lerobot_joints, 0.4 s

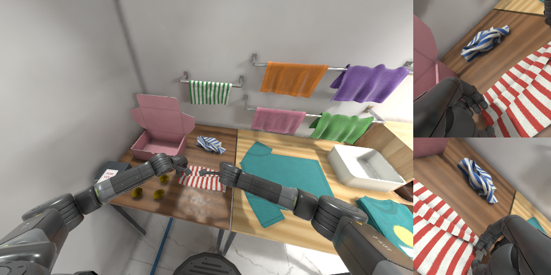R joints 50 19 -80 92 15 -74 75, 479 -10 796, 2 0 -100, 100 4 2, 20, tips 16 31 123, 21 62 124, 4 71 125, -12 65 122, -27 67 109. L joints 33 43 -55 101 25 -58 44, 485 198 796, 2 0 -100, -98 17 -2, 29, tips 15 -25 124, 21 -69 125, 4 -69 125, -13 -69 122, -28 -73 109. Torso joints 338. Base. Head 8 42. Camera 81 13 1436, 72 10 -68, 14 -99 0
{"right_j1.pos": 50.4, "right_j2.pos": 19.0, "right_j3.pos": -80.1, "right_j4.pos": 92.3, "right_j5.pos": 15.4, "right_j6.pos": -74.3, "right_j7.pos": 74.7, "right_grip.pos": 21, "right_thumb_x.pos": 15.8, "right_thumb_y.pos": 31.0, "right_thumb_z.pos": 122.6, "right_index_x.pos": 21.1, "right_index_y.pos": 61.8, "right_index_z.pos": 124.4, "right_middle_x.pos": 4.3, "right_middle_y.pos": 71.0, "right_middle_z.pos": 124.6, "right_ring_x.pos": -12.4, "right_ring_y.pos": 65.1, "right_ring_z.pos": 121.7, "right_little_x.pos": -27.5, "right_little_y.pos": 67.0, "right_little_z.pos": 109.0, "left_j1.pos": 33.5, "left_j2.pos": 43.2, "left_j3.pos": -54.9, "left_j4.pos": 101.0, "left_j5.pos": 25.3, "left_j6.pos": -58.0, "left_j7.pos": 43.7, "left_grip.pos": 30, "left_thumb_x.pos": 14.9, "left_thumb_y.pos": -24.7, "left_thumb_z.pos": 124.1, "left_index_x.pos": 21.1, "left_index_y.pos": -68.6, "left_index_z.pos": 125.4, "left_middle_x.pos": 4.0, "left_middle_y.pos": -69.2, "left_middle_z.pos": 125.2, "left_ring_x.pos": -12.8, "left_ring_y.pos": -69.4, "left_ring_z.pos": 122.0, "left_little_x.pos": -28.0, "left_little_y.pos": -72.6, "left_little_z.pos": 109.3, "t1.pos": 338.3, "forward.pos": 0.0, "left.pos": 0.0, "turn_left.pos": 0.0, "pan.pos": 8.0, "tilt.pos": 42.1}

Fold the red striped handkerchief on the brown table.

{"right_j1.pos": 50.6, "right_j2.pos": 19.3, "right_j3.pos": -80.1, "right_j4.pos": 92.9, "right_j5.pos": 15.8, "right_j6.pos": -74.1, "right_j7.pos": 74.1, "right_grip.pos": 28, "right_thumb_x.pos": 14.8, "right_thumb_y.pos": 25.0, "right_thumb_z.pos": 124.6, "right_index_x.pos": 21.1, "right_index_y.pos": 67.7, "right_index_z.pos": 125.7, "right_middle_x.pos": 4.3, "right_middle_y.pos": 67.9, "right_middle_z.pos": 125.8, "right_ring_x.pos": -12.4, "right_ring_y.pos": 68.1, "right_ring_z.pos": 121.7, "right_little_x.pos": -27.5, "right_little_y.pos": 70.2, "right_little_z.pos": 109.0, "left_j1.pos": 33.6, "left_j2.pos": 43.7, "left_j3.pos": -54.9, "left_j4.pos": 101.5, "left_j5.pos": 26.1, "left_j6.pos": -57.8, "left_j7.pos": 42.9, "left_grip.pos": 26, "left_thumb_x.pos": 14.9, "left_thumb_y.pos": -26.7, "left_thumb_z.pos": 124.1, "left_index_x.pos": 21.0, "left_index_y.pos": -66.6, "left_index_z.pos": 125.4, "left_middle_x.pos": 4.0, "left_middle_y.pos": -67.2, "left_middle_z.pos": 125.2, "left_ring_x.pos": -12.9, "left_ring_y.pos": -68.0, "left_ring_z.pos": 122.0, "left_little_x.pos": -28.0, "left_little_y.pos": -70.6, "left_little_z.pos": 109.3, "t1.pos": 338.3, "forward.pos": -0.2, "left.pos": -0.2, "turn_left.pos": 0.0, "pan.pos": 8.1, "tilt.pos": 42.1}
